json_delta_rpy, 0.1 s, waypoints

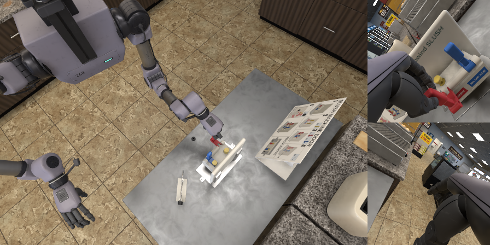R 499 -300 1164, 34 0 -94, 94 0 34, 96, tips 15 -12 123, 26 105 124, 5 106 125, -16 106 122, -40 102 103. L 485 315 1045, 9 21 -97, -99 -11 -12, 11, tips 15 -32 124, 21 -59 125, 5 -57 125, -12 -43 56, -28 -40 51. Base. Camera 763 52 2010, -39 16 -91, 52 85 -7

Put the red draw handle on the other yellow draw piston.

{"right": {"position": {"x": 0.2, "y": 0.2, "z": 0.5}, "rotation": {"roll": -0.8, "pitch": 0.2, "yaw": 0.0}, "thumb": {"thumb_x": -0.1, "thumb_y": 0.1, "thumb_z": 0.0}, "index": {"index_x": 0.0, "index_y": -0.1, "index_z": 0.0}, "middle": {"middle_x": 0.0, "middle_y": -0.1, "middle_z": 0.0}, "ring": {"ring_x": 0.0, "ring_y": -0.1, "ring_z": 0.0}, "little": {"little_x": 0.0, "little_y": -0.1, "little_z": 0.0}}, "left": {"position": {"x": 13.0, "y": 2.7, "z": 0.8}, "rotation": {"roll": 0.1, "pitch": 0.0, "yaw": -0.5}, "grip": 0.00, "thumb": {"thumb_x": 0.9, "thumb_y": -14.2, "thumb_z": -4.4}, "index": {"index_x": 0.0, "index_y": 5.7, "index_z": -1.8}, "middle": {"middle_x": 0.0, "middle_y": 7.1, "middle_z": -2.8}, "ring": {"ring_x": 0.3, "ring_y": 1.7, "ring_z": 1.7}, "little": {"little_x": 0.4, "little_y": 0.8, "little_z": 0.6}}, "base": {"forward": -0.1, "left": 0.2, "turn_left": 0.0}}
